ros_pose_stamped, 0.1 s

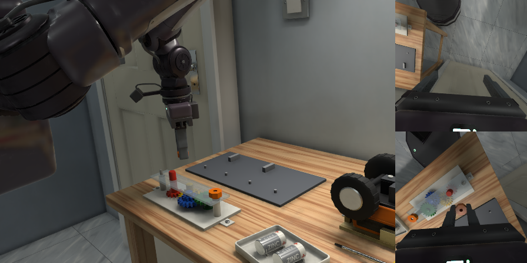R 448 -71 92, 0 0 -100, 63 78 0, 25. L 555 307 292, 0 0 -100, 0 100 0, 110. Base. Camera -135 -656 373, 71 65 -28, 65 -75 -9
right_pose: {position: {x: 0.4476, y: -0.0712, z: 0.0915}, orientation: {x: 0.333, y: 0.943, z: -0.001, w: 0.001}}
right_gripper: {position: 0.0245}
left_pose: {position: {x: 0.5546, y: 0.3074, z: 0.2922}, orientation: {x: -0.001, y: -1.000, z: 0.000, w: 0.001}}
left_gripper: {position: 0.1100}
base: {forward: 0.0000, left: 0.0000, turn_left: 0.000}

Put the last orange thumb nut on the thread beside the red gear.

right_pose: {position: {x: 0.4213, y: -0.0391, z: 0.0830}, orientation: {x: 0.244, y: 0.970, z: 0.000, w: 0.000}}
right_gripper: {position: 0.0187}
left_pose: {position: {x: 0.5545, y: 0.3078, z: 0.2921}, orientation: {x: -0.001, y: -1.000, z: 0.000, w: 0.000}}
